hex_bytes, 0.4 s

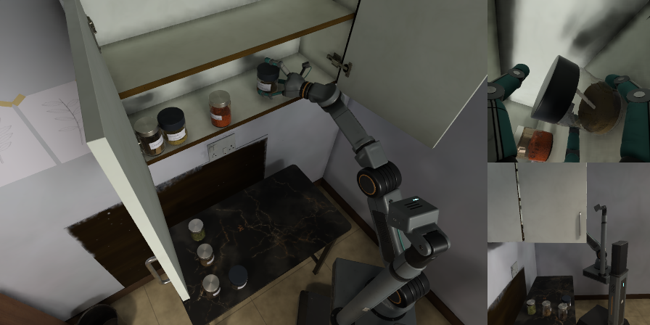R 90 689 964, -80 8 59, 6 100 -5, 112, tips 0 -69 147, 46 41 148, -46 40 148. Camera 1461, 0 78 62, 100 0 0

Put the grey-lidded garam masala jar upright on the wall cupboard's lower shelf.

8038028038008008002D08008008008707E280578E7ED7F4
